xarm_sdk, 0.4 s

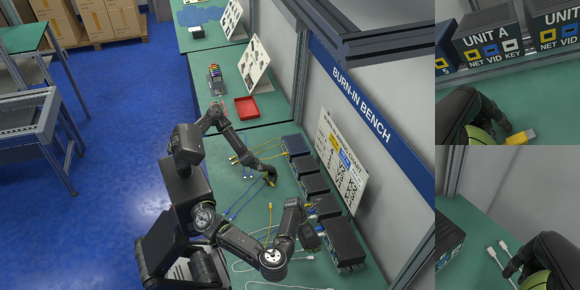R 430 -400 169, 17 1 -99, 0 -100 -1, 12, tips 15 28 125, 15 66 125, 6 43 74, -10 41 66, -21 40 59. L 493 84 16, 2 -35 -94, -100 -6 0, 14, tips 15 -26 124, 15 -67 125, 7 -44 74, -10 -40 66, -21 -39 59. Base. Camera -103 -942 1498, 21 68 -70, 93 -36 -8
right.set_servo_cartesian([429.7, -399.5, 169.2, -179.7, -9.7, 0.1])
right.set_gripper_position(103)
right.move_thumb(14.9, 27.9, 124.5)
right.move_index(15.2, 65.7, 125.3)
right.move_middle(6.4, 43.4, 73.9)
right.move_ring(-10.3, 40.5, 66.0)
right.move_little(-21.4, 39.5, 59.2)
left.set_servo_cartesian([493.2, 83.7, 15.6, -179.8, -20.4, -86.6])
left.set_gripper_position(127)
left.move_thumb(14.7, -26.2, 124.4)
left.move_index(15.3, -67.1, 125.3)
left.move_middle(6.7, -44.0, 74.1)
left.move_ring(-10.0, -40.4, 65.7)
left.move_little(-21.4, -38.9, 59.5)
base.move(0.0, 0.0, 0.0)

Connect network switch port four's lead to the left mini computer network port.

right.set_servo_cartesian([429.7, -399.6, 169.1, -179.7, -9.6, 0.1])
right.set_gripper_position(101)
right.move_thumb(14.6, 27.5, 124.4)
right.move_index(15.4, 65.6, 125.3)
right.move_middle(6.4, 43.5, 73.6)
right.move_ring(-10.3, 40.6, 66.2)
right.move_little(-21.1, 39.5, 59.2)
left.set_servo_cartesian([492.8, 83.3, 14.1, -179.8, -20.4, -86.6])
left.set_gripper_position(61)
left.move_thumb(14.7, -31.3, 124.3)
left.move_index(15.3, -62.1, 125.3)
left.move_middle(6.6, -44.0, 74.1)
left.move_ring(-10.0, -40.4, 65.5)
left.move_little(-20.6, -39.0, 59.0)
base.move(0.1, 0.0, 0.0)
